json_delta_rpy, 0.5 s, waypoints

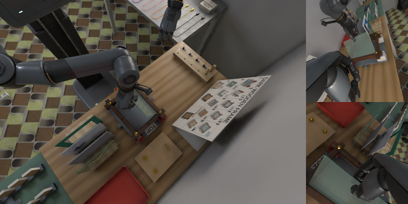R 604 46 168, 0 42 -91, 4 -91 -42, 1, tips 17 38 123, 24 56 124, 6 55 124, -13 42 57. L 478 347 246, -1 0 -100, -51 86 0, 0, tips 15 -42 106, 24 -51 108, 6 -44 69, -13 -41 62. Base. Camera 817 -63 805, -22 26 -94, 68 74 4

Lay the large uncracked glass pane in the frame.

{"right": {"position": {"x": 1.9, "y": -42.8, "z": -57.9}, "rotation": {"roll": -0.2, "pitch": 0.3, "yaw": -0.8}, "grip": 0.30, "thumb": {"thumb_x": 0.0, "thumb_y": -12.4, "thumb_z": 1.0}, "index": {"index_x": 1.6, "index_y": 15.0, "index_z": 0.3}, "middle": {"middle_x": 0.0, "middle_y": 16.0, "middle_z": 0.1}, "ring": {"ring_x": 0.1, "ring_y": -1.3, "ring_z": 8.0}}, "left": {"position": {"x": 0.2, "y": -0.3, "z": 0.0}, "thumb": {"thumb_x": 1.9, "thumb_y": -0.4, "thumb_z": 0.1}, "index": {"index_x": -0.2, "index_y": 0.6, "index_z": -0.1}, "middle": {"middle_x": 0.0, "middle_y": 0.0, "middle_z": -0.1}}}
